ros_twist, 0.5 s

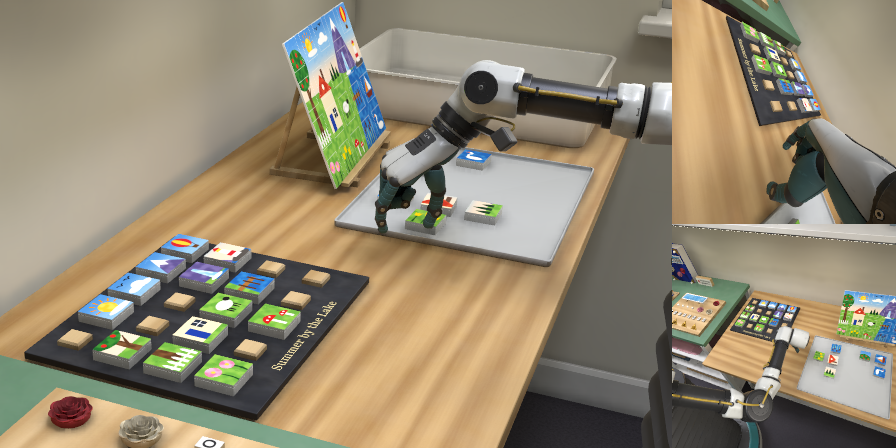R 459 -497 66, 6 -11 -99, 87 50 0, 35, tips 15 12 124, 15 81 125, 6 43 74, -10 40 66, -22 39 60. Base. Camera 298 858 686, 17 -89 -42, -98 -20 3

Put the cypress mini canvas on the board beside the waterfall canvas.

twist: {linear: {x: -0.133, y: -0.251, z: -0.004}, angular: {x: 0.16, y: 0.05, z: -0.90}}
gripper: {position: 0.035}
thumb: {thumb_x: 0.000, thumb_y: 0.000, thumb_z: 0.000}
index: {index_x: 0.000, index_y: 0.000, index_z: 0.000}
middle: {middle_x: 0.000, middle_y: 0.000, middle_z: 0.000}
ring: {ring_x: 0.000, ring_y: 0.000, ring_z: 0.000}
little: {little_x: 0.000, little_y: 0.000, little_z: 0.000}
cmd_vel: {linear: {x: 0.000, y: 0.000}, angular: {z: 0.000}}
